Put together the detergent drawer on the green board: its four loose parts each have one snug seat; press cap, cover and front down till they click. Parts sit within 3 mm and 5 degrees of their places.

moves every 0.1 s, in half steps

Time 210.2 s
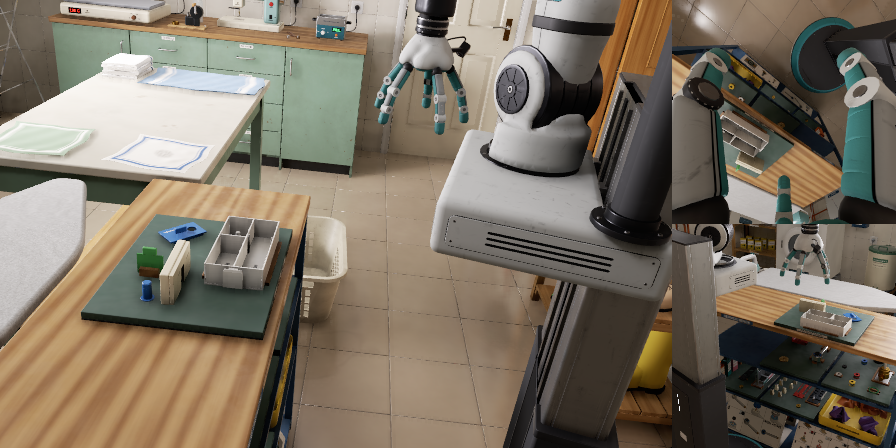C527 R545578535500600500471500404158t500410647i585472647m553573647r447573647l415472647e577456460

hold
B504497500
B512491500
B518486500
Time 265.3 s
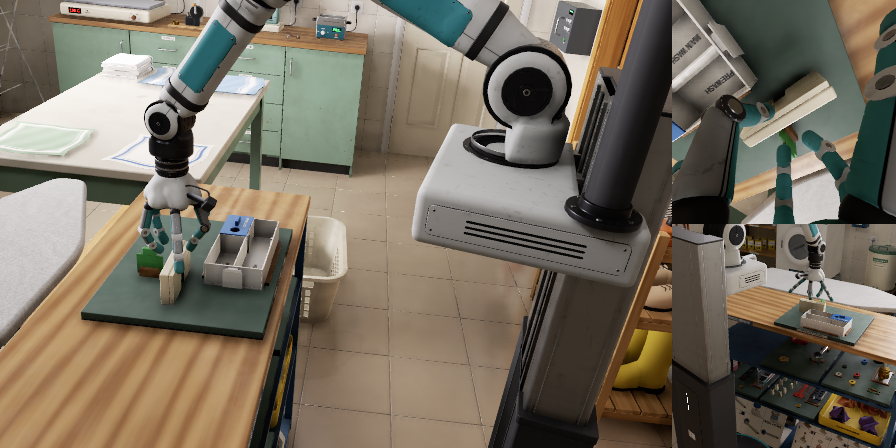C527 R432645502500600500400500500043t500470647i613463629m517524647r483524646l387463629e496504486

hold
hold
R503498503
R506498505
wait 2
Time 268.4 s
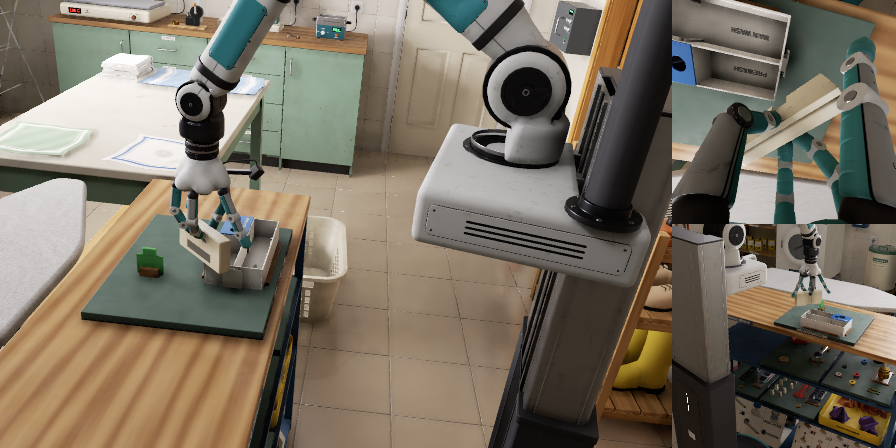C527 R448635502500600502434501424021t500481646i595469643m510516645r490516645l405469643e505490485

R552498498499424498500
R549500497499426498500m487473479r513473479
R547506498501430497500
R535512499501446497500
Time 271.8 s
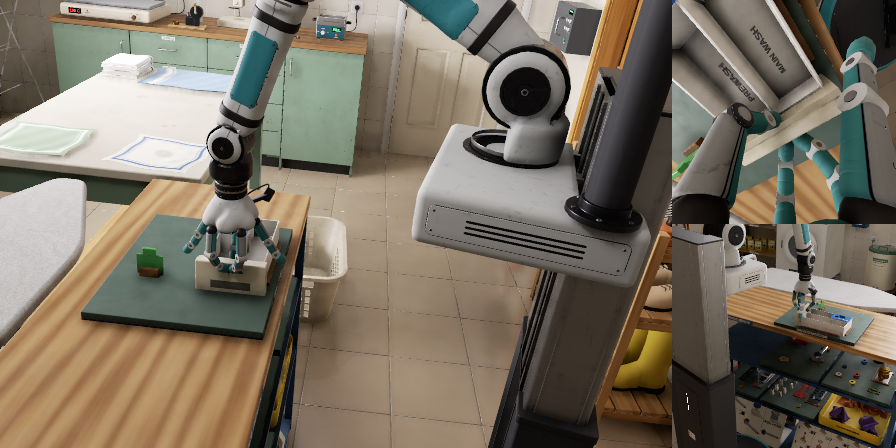C527 R460652501500600502494502400021t500481646i595469643m509516645r492516645l405469643e501497488

R502504499t500527482i504499497m488480486r512480486l496499497
Rt500510495i501500499m496492496r504492496l499500499
Rt500499500i501500500m501500500r499500500l499500500
hold
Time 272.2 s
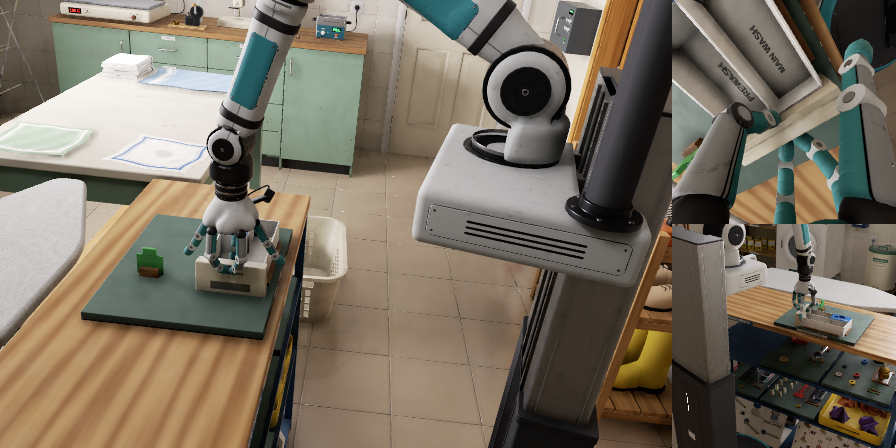C527 R460653501500600502494502400023t500480646i593470645m510517646r491517645l407470645e501497488

Rm500500499r499500500
Rt500500499m500500499r500500499
Rt500498500i504499498m502502500r497502500l496499498
Rt500494500i508497495m505505501r494505501l492497495
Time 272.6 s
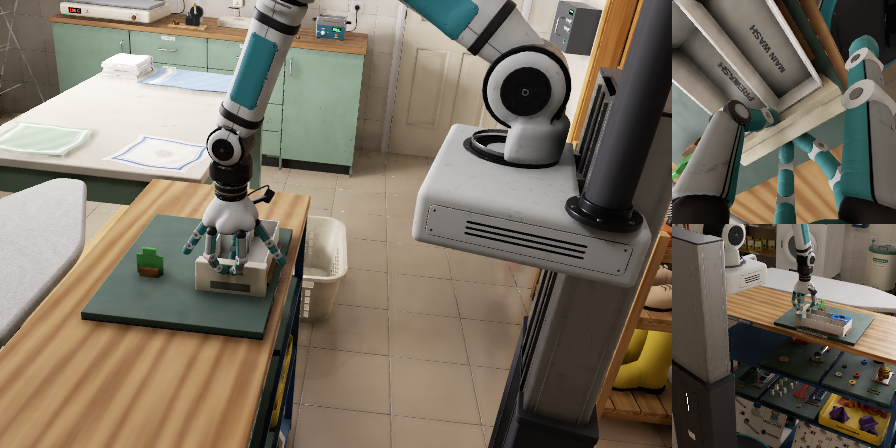C527 R460653501500600502494502400027t500477646i597469642m511518645r490518645l403469642e501497488

Rt500493500i512496491m507506501r492506501l488496491
Rt500495500i508497494m505504501r495504501l492497494
R501494502i507498495l493498495
R497472503i507498494l494498494
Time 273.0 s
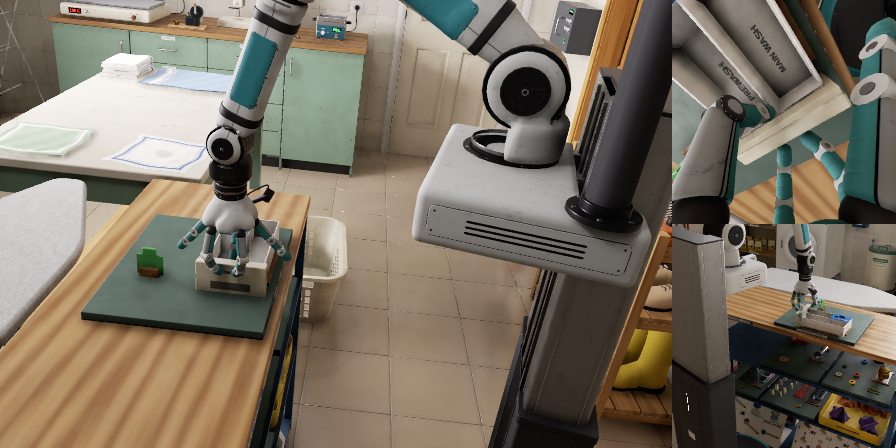C527 R459652501500600502494502400040t500472646i607466635m516523646r484523646l393466635e501497488

R487452506t500501500i507498494m500499500r500499500l494498494
R450452514t500504500m498496500r502496500
R411462524498498501500t500508500
R391478528t500504500m497497500
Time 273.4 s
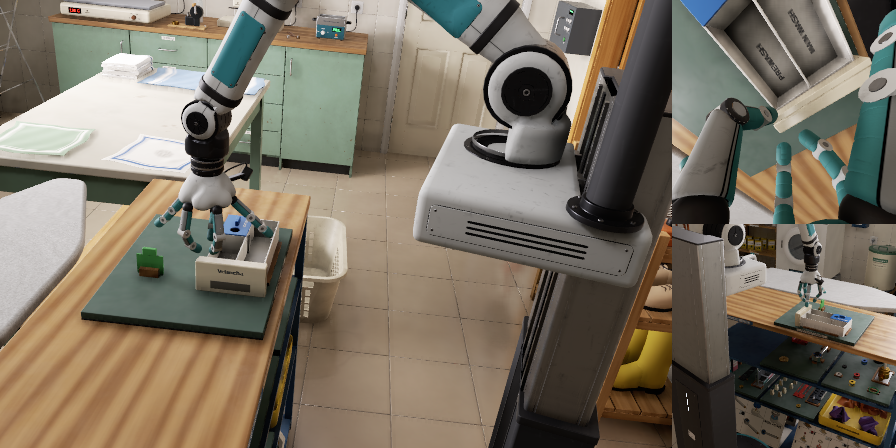C527 R445643505500600501495501400033t500477646i613464629m515520646r485520646l392465634e502495487

R389492528498500501500t500504500m497496500r503496500
R393500527498500501500t500504500
R401504525m497496500r503497500
R426512519t500504498i499500500m498497498r502497498
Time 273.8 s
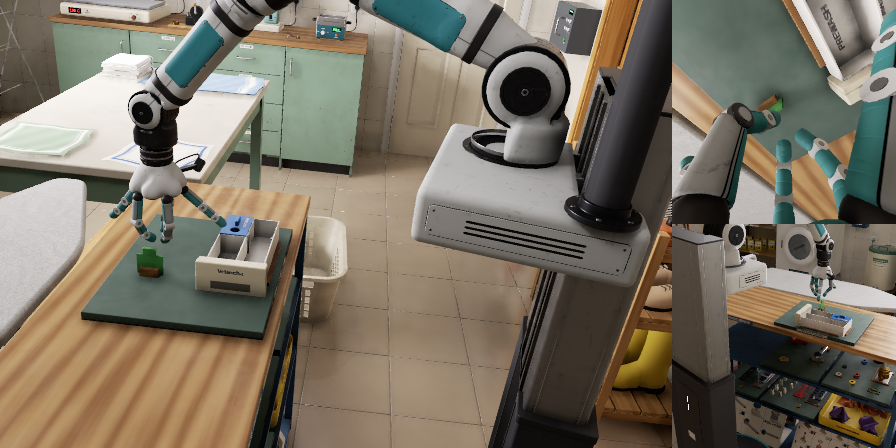C527 R422643510501600500495500400024t500481646i613464629m512516647r488517646l392465634e494509489

R454518512499500503500t500514492i497501503m492489493r508489493l498499498
R479512507t500499500i500499500m499500500r499500500l495498495
Rt500506497i498500502m496495497r504495497l497499497
Rt500511494i496501503m494491495r506491495l499500499
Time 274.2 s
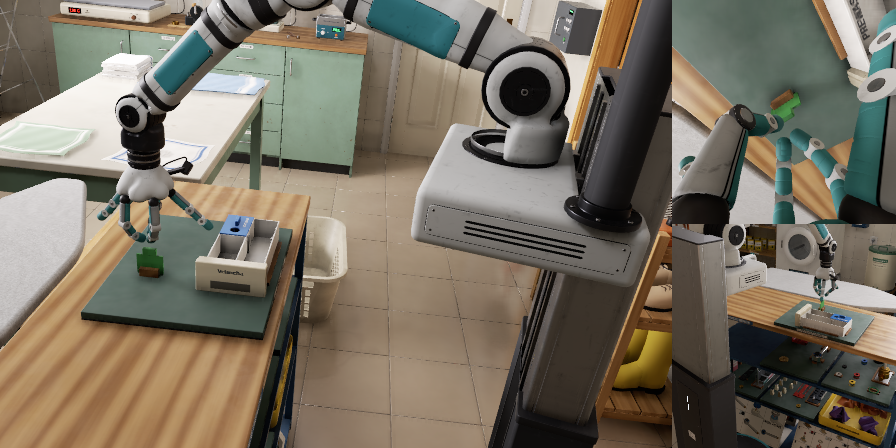C527 R417646511500600500495500400012t500487643i611463631m508511643r491512643l392465634e492516490

Rt500518488i493502506m490486490r510486490l503501503
R501500502t500510493i494502505m494491494r506492494l505501504
R502516499t500488507i505499496m505509505r496508505l493498493
R503532497t500487509m504508506r496508506l492497493
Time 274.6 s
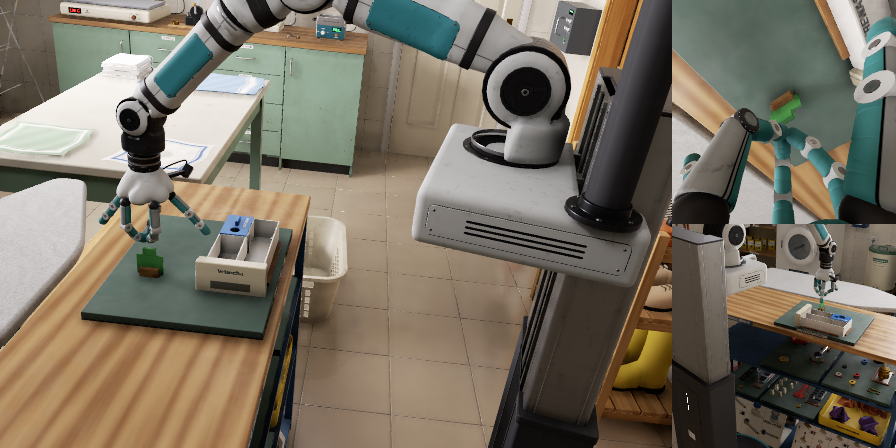C527 R417648511500600500495500400005t500491641i608465633m507508642r492508642l393465635e491517490

R503536497t500491508m502505506r498505506
R502528499t500499504m500501503r500501503
R502516499t500505501m497497501r502498501l499500499
Rt500506500m496495500r504496500
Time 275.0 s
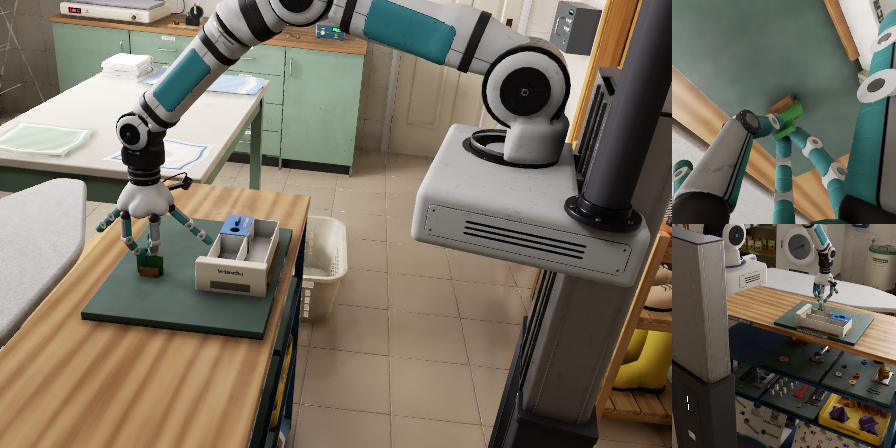C527 R417654510500600500495500400011t500487647i612464630m508511647r491511647l387463629e490522490

R504498501t500506499r504496499
Rt500503499r504495499
Rt500503498m498497498r502498498
Rt500506496i499500501m496494496r503496497l503501502
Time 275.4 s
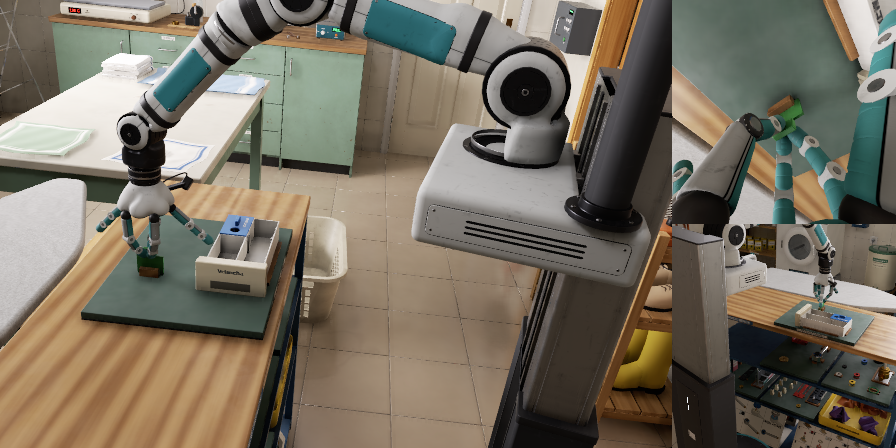C527 R417654510500600500495500400007t500489647i612464630m507509648r493510647l387463629e490522490

Rt500510494i495501504m494492494r504494495l506502505
Ri492502507m495493495l506502505
Rt500509495l506502505
Ri494502505l506502505
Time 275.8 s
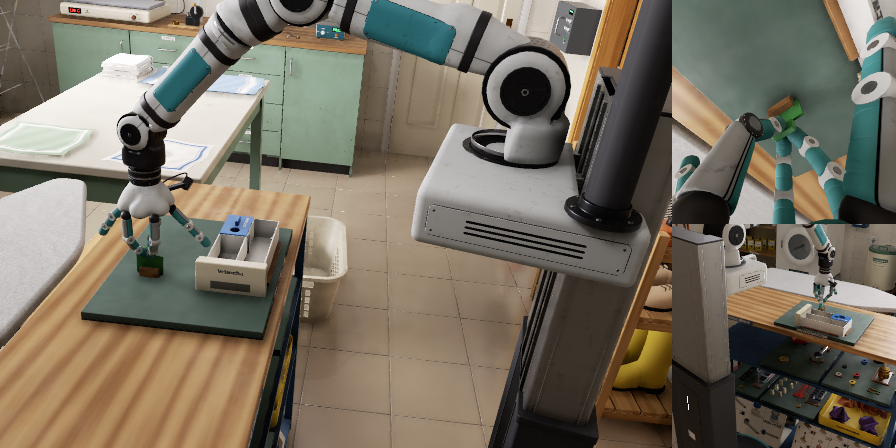C527 R417654510500600500495500400006t500489647i606465635m506509647r493509646l394466635e490522490

R503494501i494502505r504495497l506502505
R505474503l506502504
R511450507l506502504
R531430518i498501501l507502504
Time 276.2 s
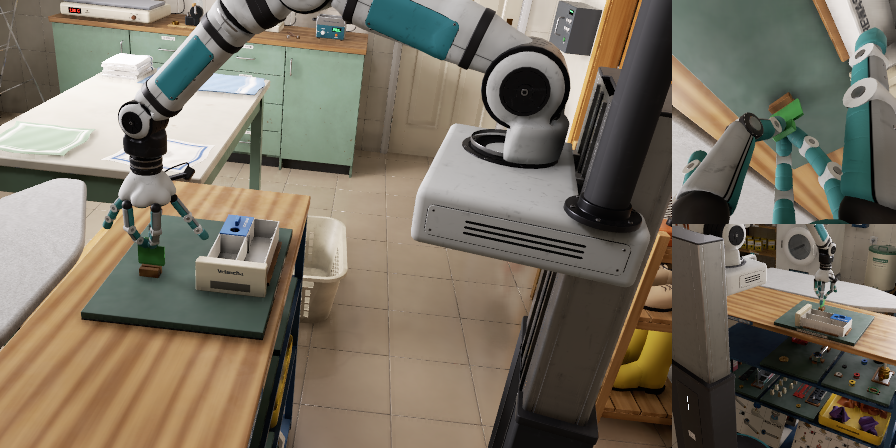C527 R419647511500600500495500400006t500490647i600467640m507509647r493509647l401468640e491517490

R558426530l507502504
R578444542l507502504
R591468549l506502503
R596486552
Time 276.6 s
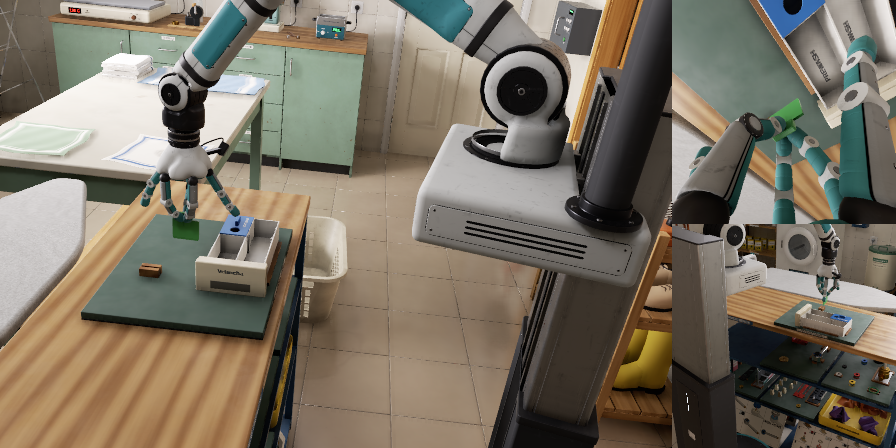C527 R436636521499600500495500400006t500490647i595469643m507509647r493509647l409470644e501501494

R598496553
R598500553
R597500554
R593502550
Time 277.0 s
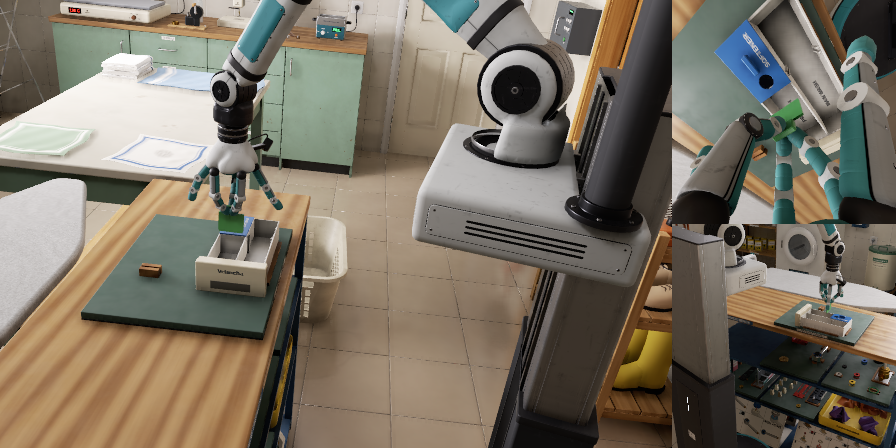C527 R457637533499600500495500400006t500490647i595469643m507509647r493509647l410471644e510493502

R588506546
R565512534
R540516521
R519512509
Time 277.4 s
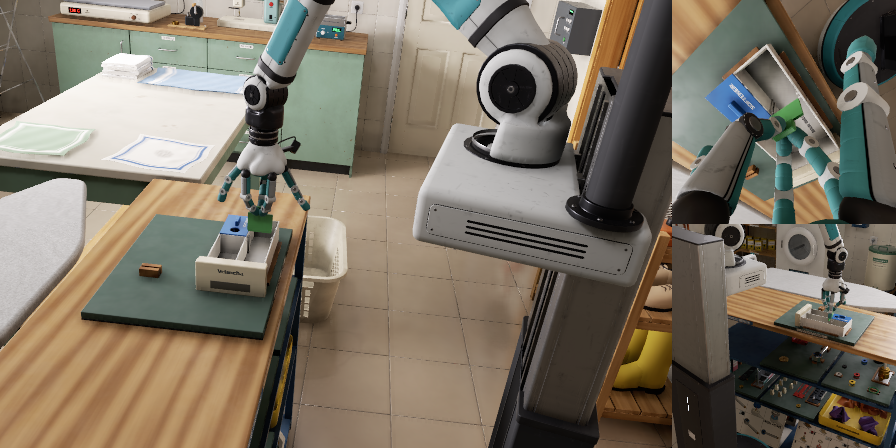C527 R470640539500600499495499400006t500490647i595469643m507509647r493509647l410471645e515491507

hold
R502498499
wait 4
R501498497
hold
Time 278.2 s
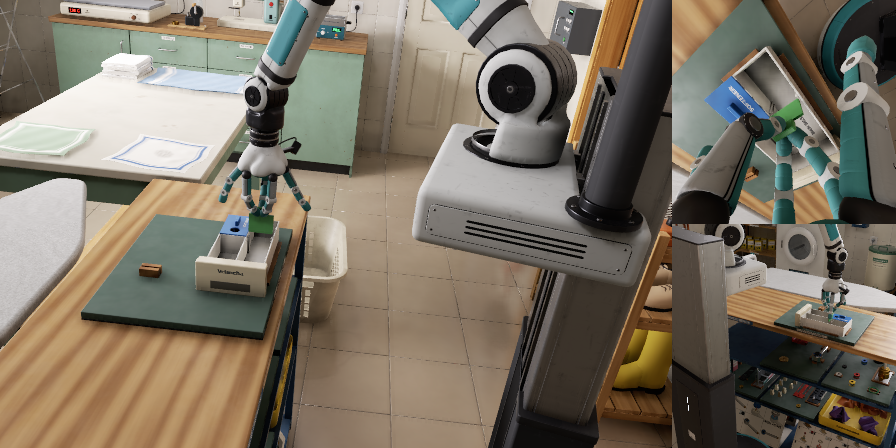C527 R470640539500600500495500400006t500490647i595469643m507509647r493509647l410471644e515491508

hold
hold
R500502500
R500504500497502499500
R500508500
